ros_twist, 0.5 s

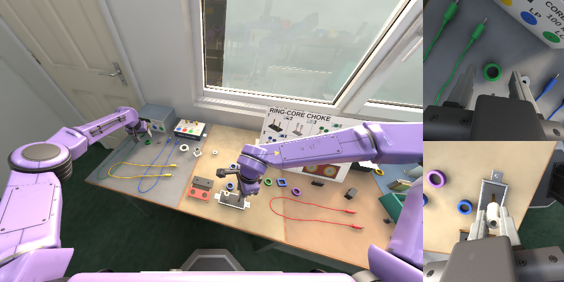R 356 -117 865, -1 -1 -100, -99 -14 1, 21. L 709 390 814, 34 6 -94, 17 -99 0, 53. Base. Head 0 47. Camera 130 0 1392, 68 0 -73, 0 -100 0

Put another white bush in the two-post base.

right_twist: {linear: {x: 0.000, y: -0.001, z: -0.023}, angular: {x: 0.00, y: 0.00, z: 0.00}}
right_gripper: {position: 0.016}
left_twist: {linear: {x: 0.000, y: 0.000, z: 0.000}, angular: {x: 0.00, y: 0.00, z: 0.00}}
left_gripper: {position: 0.053}
cmd_vel: {linear: {x: 0.000, y: 0.000}, angular: {z: 0.000}}
head: {pan: 0.00, tilt: 0.00}
